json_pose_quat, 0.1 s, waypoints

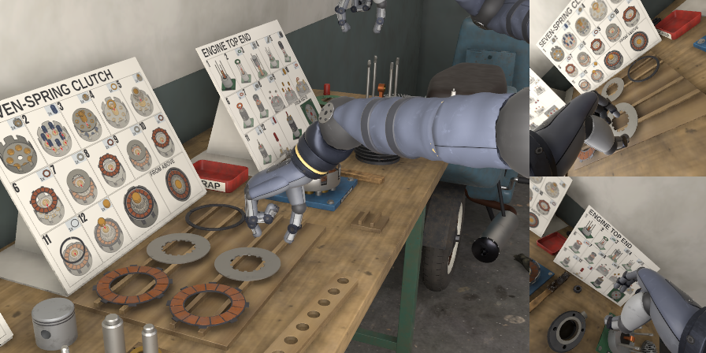R 552 -247 293, 0 0 -100, 100 -3 0, 54, tips 15 12 125, 24 81 126, 6 82 125, -10 40 66, -22 39 59. L 540 343 68, 2 0 -100, -100 -2 -2, 22, tips 15 -21 124, 15 -72 125, 6 -44 75, -10 -40 66, -21 -39 59. Base. Camera 221 1205 532, 33 -87 -37, -93 -36 0
{"right": {"position": [0.552, -0.247, 0.293], "rotation": [0.001, 0.719, 0.695, -0.002], "gripper": 0.054, "thumb": [0.015, 0.012, 0.125], "index": [0.024, 0.081, 0.126], "middle": [0.006, 0.082, 0.125], "ring": [-0.010, 0.040, 0.066], "little": [-0.022, 0.039, 0.059]}, "left": {"position": [0.540, 0.343, 0.068], "rotation": [0.008, -0.715, 0.699, -0.009], "gripper": 0.022, "thumb": [0.015, -0.021, 0.124], "index": [0.015, -0.072, 0.125], "middle": [0.006, -0.044, 0.075], "ring": [-0.010, -0.040, 0.066], "little": [-0.021, -0.039, 0.059]}, "base": [0.000, 0.000, 0.000]}

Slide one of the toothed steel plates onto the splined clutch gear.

{"right": {"gripper": 0.055, "thumb": [0.014, 0.011, 0.124], "ring": [-0.010, 0.040, 0.065], "little": [-0.021, 0.039, 0.059]}, "left": {"position": [0.537, 0.361, 0.065], "rotation": [0.008, -0.715, 0.699, -0.008], "index": [0.015, -0.073, 0.125], "ring": [-0.010, -0.040, 0.067], "little": [-0.021, -0.040, 0.058]}}
